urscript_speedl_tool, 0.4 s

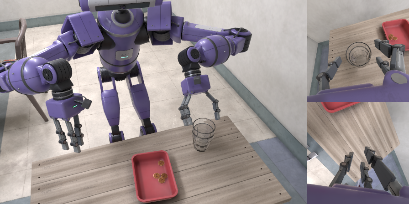R -273 684 614, 11 94 -33, -49 -24 -84, 30. L 176 704 738, 19 69 -70, -97 0 -25, 106. Camera 833, -1 64 77, 100 1 0

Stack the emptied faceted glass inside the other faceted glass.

speedl(in_tool([0.000, 0.000, 0.000, 0.00, 0.00, 0.00]), a=5) # right
rq_move(194) # right
speedl(in_tool([0.042, 0.001, -0.201, 0.00, -0.38, 0.00]), a=5) # left
rq_move(45) # left
